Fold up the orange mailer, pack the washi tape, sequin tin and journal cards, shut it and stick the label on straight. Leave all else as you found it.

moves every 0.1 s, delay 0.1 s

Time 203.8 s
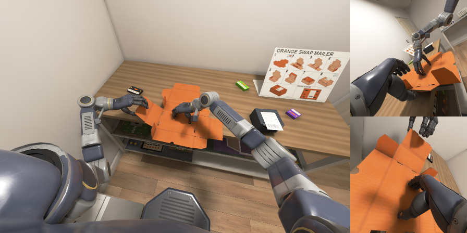C553 R507649357499600502410499544085t516497624i521596625m504597625r487597622l472598606e578602285 L457622354559579513423561482062t514492625i521416625m504416625r488415621l472413609e423624277 E512553

L545480490498505508500
L547486490499504508500t501497500
L524493484
L492500477500500499500t501498500
Rt503502500 L489505475499497500500
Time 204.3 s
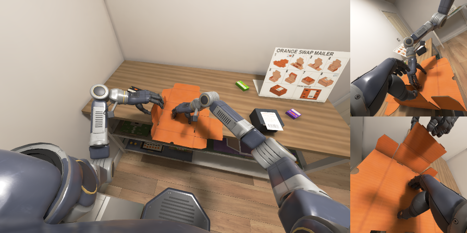C553 R507649357499600501410499544084t516497625i521596625m504597625r487597622l472598606e577602285 L470616345552585509416552486059t515490625i521415625m504416625r488415621l472413609e426626276 E512553

L511508477498494506500
Rt502502500 L536512485497491513500t500501500
L551515495496489517500
L540511500497492512500
Rt502502500 L517504501499496505500
